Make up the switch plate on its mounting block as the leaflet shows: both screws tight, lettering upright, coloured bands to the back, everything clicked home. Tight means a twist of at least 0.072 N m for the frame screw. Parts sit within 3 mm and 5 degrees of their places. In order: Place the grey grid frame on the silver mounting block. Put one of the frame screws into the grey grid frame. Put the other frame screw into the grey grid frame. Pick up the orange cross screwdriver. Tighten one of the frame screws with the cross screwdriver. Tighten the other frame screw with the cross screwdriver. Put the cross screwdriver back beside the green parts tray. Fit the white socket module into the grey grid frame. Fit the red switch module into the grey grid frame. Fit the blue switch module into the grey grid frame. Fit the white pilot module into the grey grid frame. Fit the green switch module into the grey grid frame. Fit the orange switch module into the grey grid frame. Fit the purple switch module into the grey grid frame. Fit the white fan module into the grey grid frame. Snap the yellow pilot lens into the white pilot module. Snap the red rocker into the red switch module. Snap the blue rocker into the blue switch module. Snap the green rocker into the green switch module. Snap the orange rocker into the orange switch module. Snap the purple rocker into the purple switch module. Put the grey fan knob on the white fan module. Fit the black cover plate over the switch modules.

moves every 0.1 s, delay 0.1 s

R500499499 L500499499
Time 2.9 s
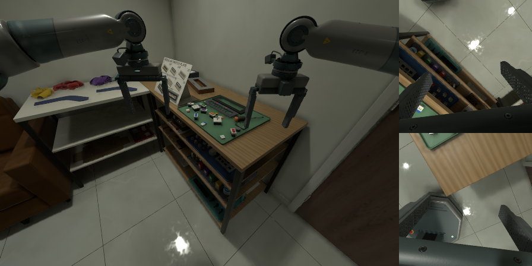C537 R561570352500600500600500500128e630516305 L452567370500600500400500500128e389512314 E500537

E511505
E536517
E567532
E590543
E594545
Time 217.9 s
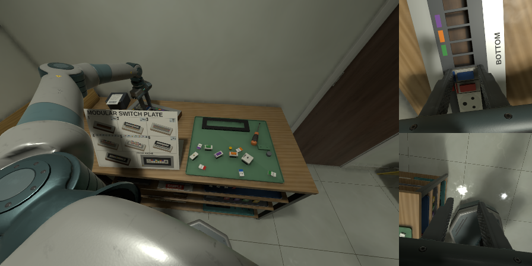C550 R652608253500600501489500401044e657549168 L413653429500600500466500406045e392557351 E527550

L500499499500500500510
hold
hold
hold
L499494498
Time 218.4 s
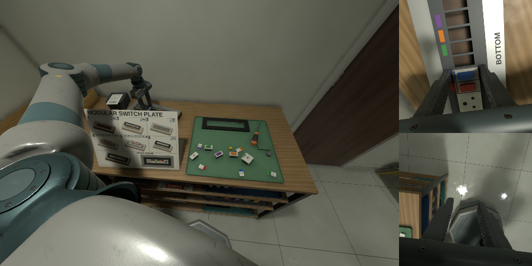C550 R652608253500600500489500401044e657549168 L414653429500600500466500406055e392558351 E527550

L499483498
L507474495500501500500
L526472487500503500500
L548477476500505500500
L566485468500507500500
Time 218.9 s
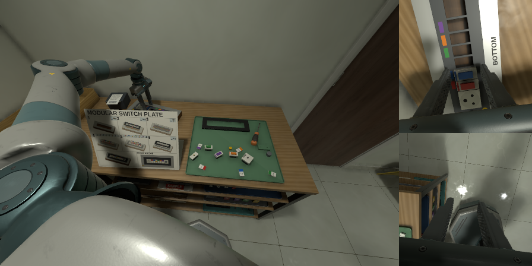C550 R652608253500600500489500401044e657549168 L417646428500600500465500406055e391555350 E527550

L576491464500507500503
L580496462500508500500e514493510
L581498461500508500500
L581499460499508500500
L580499460499508500500
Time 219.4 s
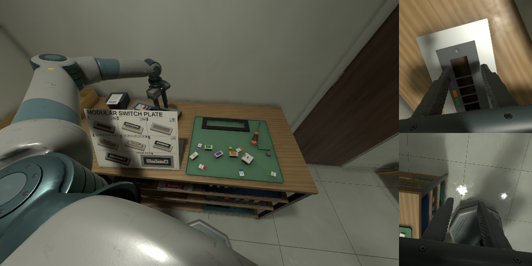C550 R652608253500600500489500401044e657549168 L449643413499600501455500411058e394551353 E527550

L580499460499508499500
L580499460500508499500e538498520
L579499458500509499500e543498520
L576499454500509499500e545497519
L569499445499509499500
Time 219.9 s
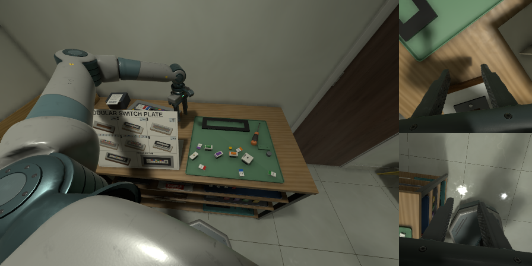C550 R652608253500600500489500401044e657549168 L477643399500600501446500416058e405551358 E527550

L557499435499508499500
L540499425499508500500
L523500417500508500500
L507500413500508500500e500501501
L496504412499508499500e497502499
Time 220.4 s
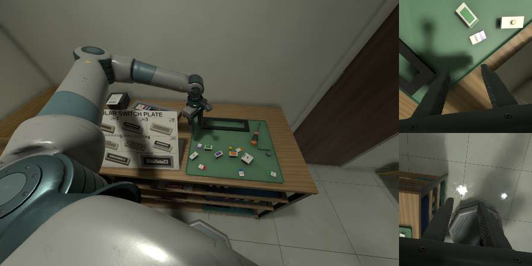C550 R652608253500600500489500401044e656549168 L496643373499600501437500422058e416550363 E527550

L490511416499508499500
L489519427499507500500
L491527448499505500500
L494527470499503500500
L497520486
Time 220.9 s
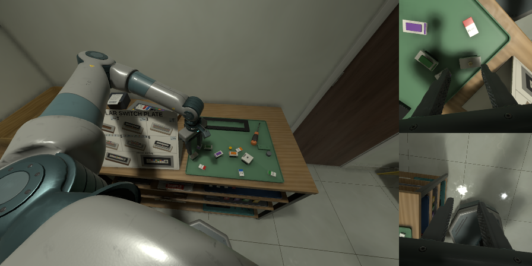C550 R652608253500600501489500401044e656549168 L494649345500600501430500429058e416554363 E527550

L498510494
hold
hold
hold
hold
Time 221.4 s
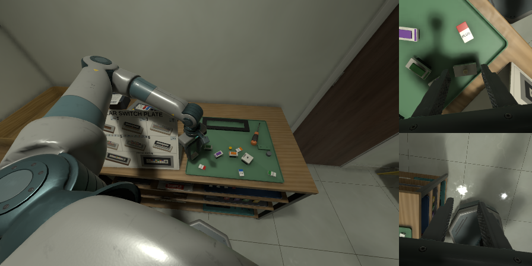C550 R652608253500600501489500401044e656549168 L494653343500600500430500429058e416557363 E527550

hold
hold
L499500501
hold
hold
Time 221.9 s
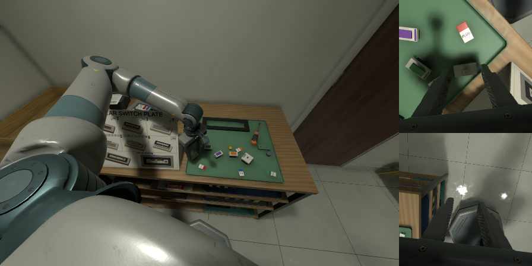C550 R652608253500600501489500401044e656549168 L494653343500600500430500429058e416557363 E527550

L498499500
hold
hold
hold
L499505499
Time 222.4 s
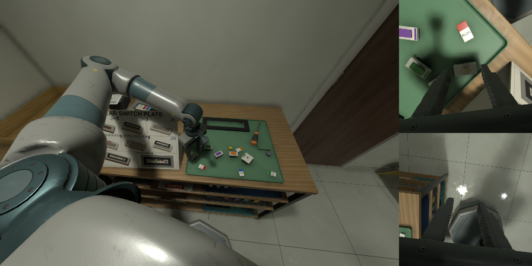C550 R652608253500600501489500401044e656549168 L493653343500600500430500429058e416557363 E527550

L500510499
L500515499
L500516499
L499513499
L499509499
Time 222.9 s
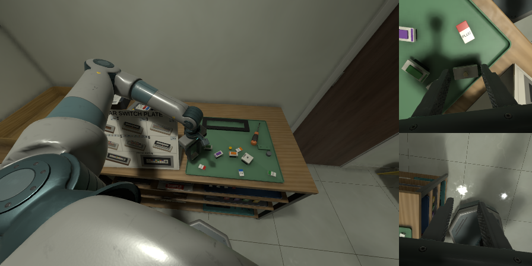C550 R652608253500600501489500401044e656549168 L494658343500600500430500429058e417560363 E527550

hold
L499502500
L499501500
L499500500500500500460
L499500500500500500460
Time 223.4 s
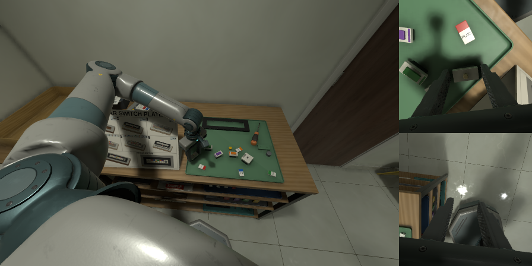C550 R652608253500600501489500401044e656549168 L494659343500600500430500429058e417561363 E527550

L499499500500500500460
L499499500500500500490
L499499499500500500490
L499499499500500499490
hold
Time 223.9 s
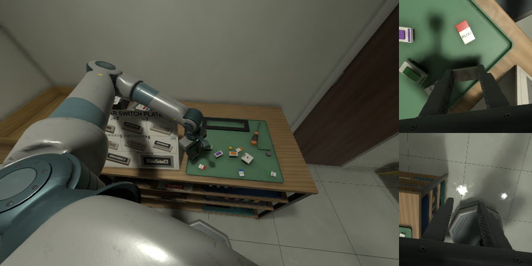C550 R652608253500600501489500401044e656549168 L494659343500600500430500429045e417561363 E527550

hold
hold
hold
hold
L499488500
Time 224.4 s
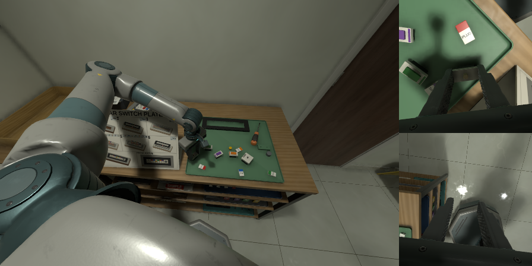C550 R652608253500600501489500401044e656549168 L494659343500600500430500429045e416561363 E527550

L499475501e498482501
L500454507500498500500
L501440515500496501500
L504439535500494501500
L506449555500493501500
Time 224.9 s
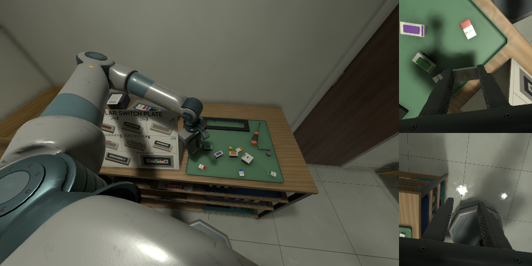C550 R652608253500600501489500401044e656549168 L494646346500600500431500428045e415554363 E527550

L507467573500492500500e502478500
L506482584500492500500
L498492588501492499500
L486497587501492499500
L467499581501492500500
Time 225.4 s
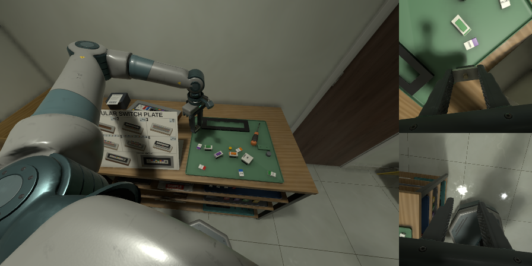C550 R652608253500600501489500401044e656549168 L496636375500600499439499421045e415547362 E527550

L450499573501491500500
L435500561501491500500e468501487
L424500551501491500500
L419500544501492500500
L417499540501492500500
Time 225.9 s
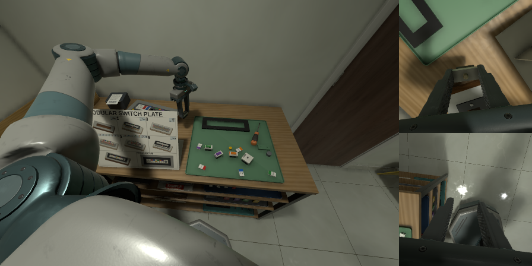C550 R652607253500600501489501401044e656549167 L473635402501600499449500414045e403547357 E527550

L416500539501492501500
L416500538501492501500e472502484
L416500539501492501500
L416500538501492501500
L418504537501492500500
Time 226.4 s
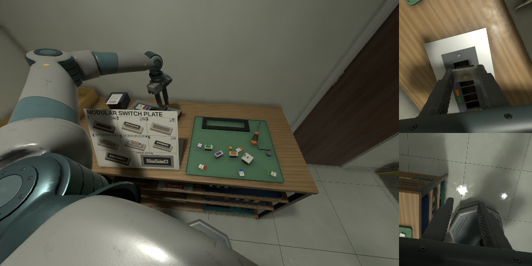C550 R652608253500600501489500401044e657549168 L444635416500600500458500409045e392548352 E527550

L423508535501492500500
L442517526
L463522516501496501500
L482519507
hold
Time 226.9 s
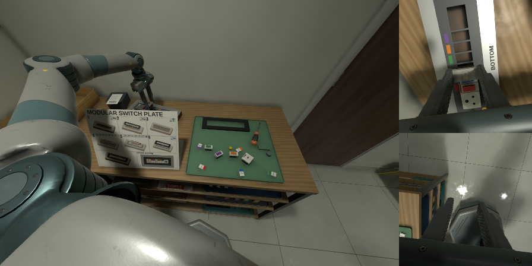C550 R652608253500600500489500401044e657549168 L419641427500600500466500406045e390553350 E527550

L498504500
hold
hold
hold
hold
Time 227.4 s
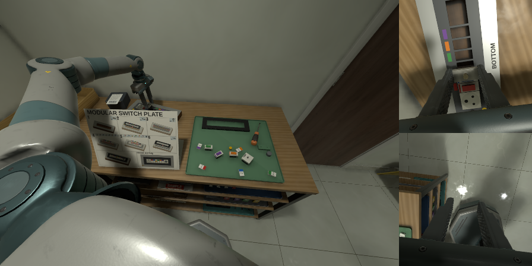C550 R652608253500600500489500401044e657549168 L419642427500600500466500406045e390553350 E527550

hold
L501498499
hold
L501498499
hold
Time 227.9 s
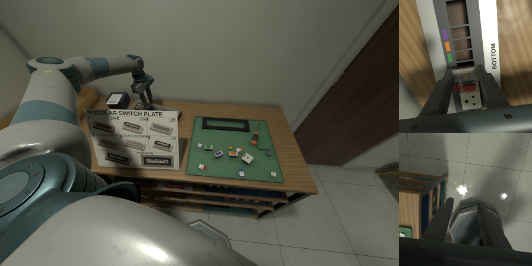C550 R652608253500600500489500401044e657549168 L419642427500600500466500406045e390553350 E527550

hold
Re501494502 L501507498e506500504
L501513498499500500500
L501514498
hold
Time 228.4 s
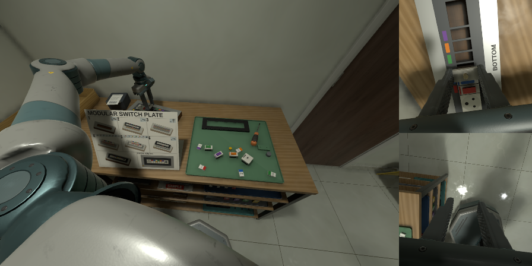C550 R652609253500600501489501401044e657549168 L420646427500600500466500406045e391554350 E527550

hold
hold
hold
hold
hold
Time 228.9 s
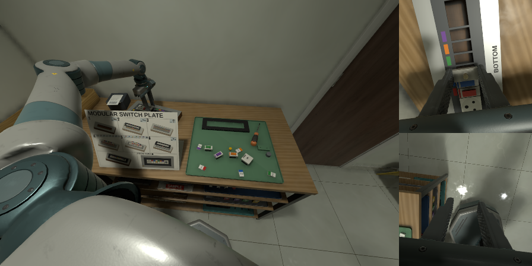C550 R652609253500600500489500401044e657549167 L420648427500600499466499406045e392555351 E527550

L499499499501500500500
L498500499
L498502499
L498504499
L499507499
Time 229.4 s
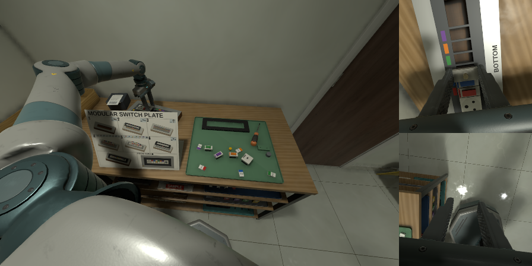C550 R652609253500600500489500401044e657549168 L419649427500600500466500406045e391556351 E527550

L500509499
L500510499
L500511499
L500513499
L499516499
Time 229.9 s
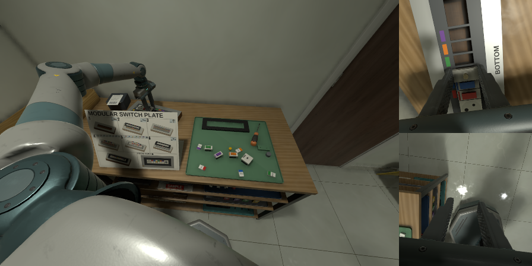C550 R652609253500600501489501401044e657549168 L419651428500600500466500406045e392557351 E527550

L499518499500500500500
L499517499
L499517499
L499515499
L499508499
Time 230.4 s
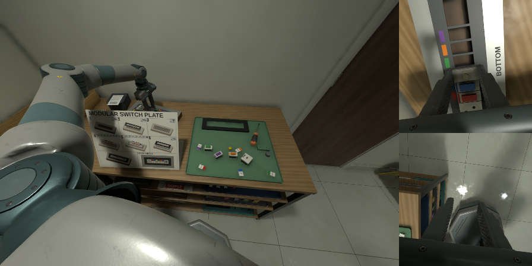C550 R652610253499600501489501401044e656549169 L419654429500600502466501406045e392558353 E527550

L499498499
L499496499
hold
hold
hold
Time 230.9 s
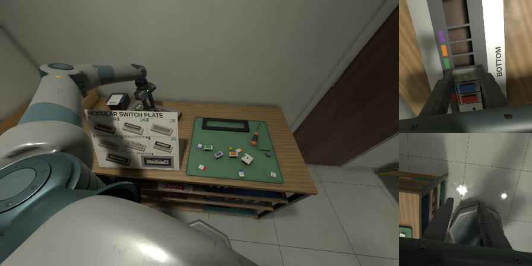C550 R652609253500600500489500401044e657549168 L419654427500600500466500406045e392558351 E527550

hold
L500496499
L500498499
hold
hold
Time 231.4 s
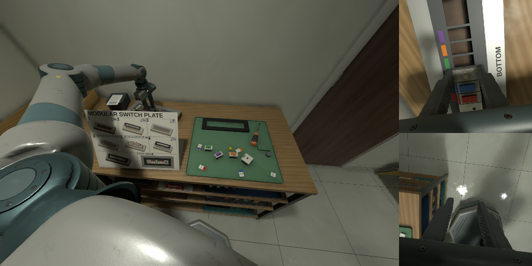C550 R652609253500600500489500401044e657549167 L419654427500600500466500406045e392558351 E527550

hold
L500499499
hold
hold
hold
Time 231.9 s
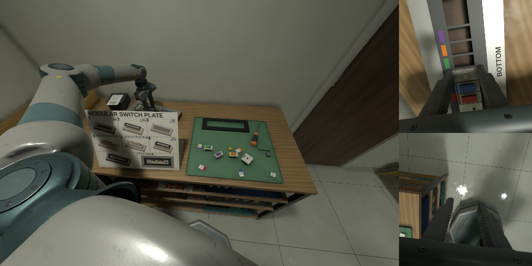C550 R652609253500600500489500401044e657549167 L419654427500600500466500406045e392558351 E527550

L500499499500500500510
hold
hold
L499491499
L499478499500499500500
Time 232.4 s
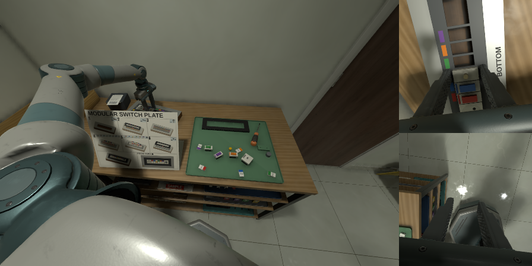C550 R652609253500600500489500401044e657549167 L419654427500600500466500406055e392558351 E527550

L511467493500492500500
L530461484500483500500
L551466474500474500500
L567476467500468500503
L576487462500464500500e512490509
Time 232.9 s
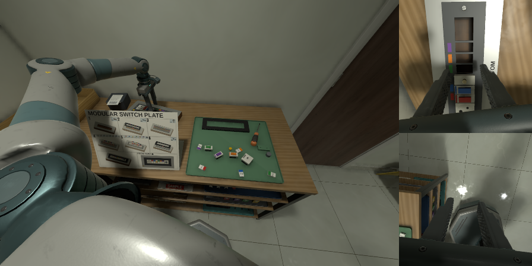C550 R652609253500600500489500401044e657549168 L429643423500600501484501401055e390553350 E527550

L581494461500463500500
L582498459500462500500
L583499459499462499500
L583499458499462499500
L582499459500462499500e543499522
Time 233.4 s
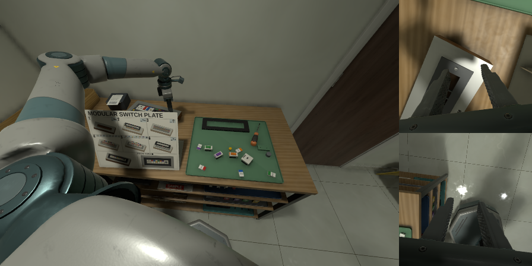C550 R652609253500600500489500401044e657549168 L460641408499600501532501405058e396551354 E527550

L581499457500461500500e547498522
L580499455500461500500e550498520
L576499449500461499500e548498518
L571499442500462499500e547500516
L562500433500462499500e543501513
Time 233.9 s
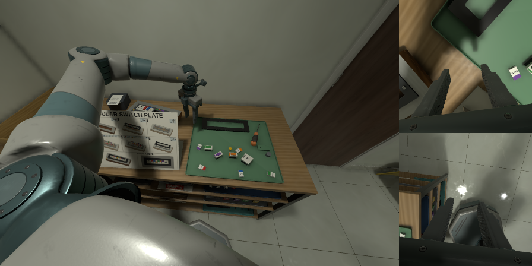C550 R652609253500600500489500401044e656549167 L491641391499600501575501433058e413550362 E527550

L552501426499462499500e539503511
L542510425499462499500e537506509
L533523428499463499500e535516507
L523534443500468499500
L514538463500476500500
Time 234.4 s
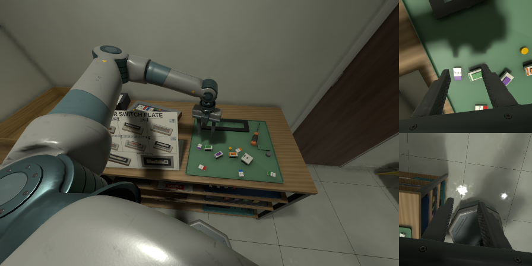C550 R652609253500600501489501401044e656549168 L511645363499600500598501481058e430552367 E527550

L506531481500485500500
hold
hold
L499502499
hold
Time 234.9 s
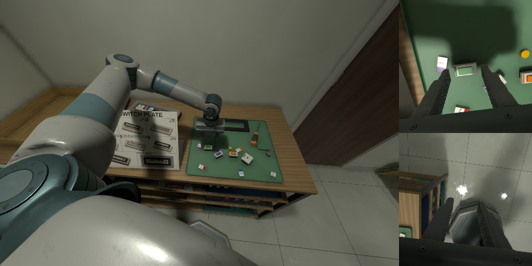C550 R652608253500600501489500401044e656549168 L513653358499600500600501494058e433557367 E527550

hold
hold
hold
hold
L497500500
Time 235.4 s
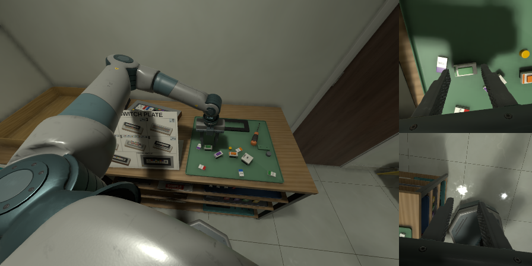C550 R652608253500600501489500401044e656549168 L513653358499600500600501494058e433558367 E527550

hold
hold
hold
hold
L499504499
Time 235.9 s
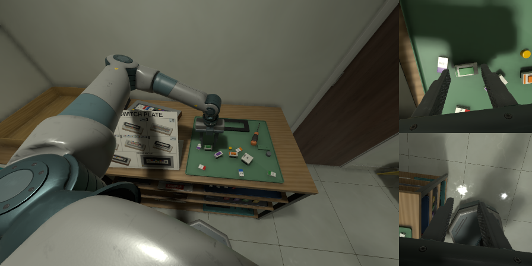C550 R652608253500600501489500401044e656549168 L512653358499600500600501494058e433558367 E527550

L499510499
L499515499
L498516500500500499500
L499513500
L498509500
